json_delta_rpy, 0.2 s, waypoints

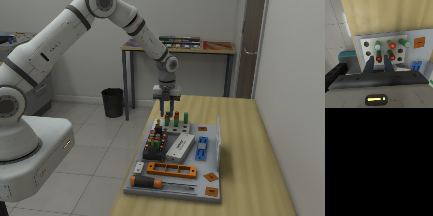R 468 436 894, 0 -1 -100, 100 0 0, 28. Base. Camera 613 -664 1440, -13 90 -42, 99 15 0

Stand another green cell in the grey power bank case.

{"arm": {"position": {"x": 0.2, "y": 0.2, "z": -0.5}, "grip": 0.13}}
